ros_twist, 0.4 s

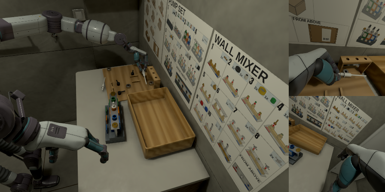R 613 -354 1210, 1 0 -100, 100 0 1, 119, tips 21 -14 152, 30 130 154, 6 130 154. L 890 406 975, 10 -64 -76, -97 -23 7, 0, tips 21 -48 153, 24 -70 155, 9 -55 80. Camera 765 -637 1711, 10 72 -69, 99 -11 2

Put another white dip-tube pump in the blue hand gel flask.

right_twist: {linear: {x: 0.000, y: 0.000, z: 0.000}, angular: {x: 0.00, y: 0.00, z: 0.00}}
right_gripper: {position: 0.119}
right_thumb: {thumb_x: 0.000, thumb_y: 0.000, thumb_z: 0.000}
right_index: {index_x: 0.000, index_y: 0.000, index_z: 0.000}
right_middle: {middle_x: 0.000, middle_y: 0.000, middle_z: 0.000}
left_twist: {linear: {x: -0.038, y: -0.094, z: 0.192}, angular: {x: 0.28, y: -0.03, z: -0.07}}
left_gripper: {position: 0.000}
left_thumb: {thumb_x: 0.000, thumb_y: 0.000, thumb_z: 0.000}
left_index: {index_x: 0.000, index_y: 0.000, index_z: 0.000}
left_middle: {middle_x: 0.000, middle_y: 0.000, middle_z: 0.000}
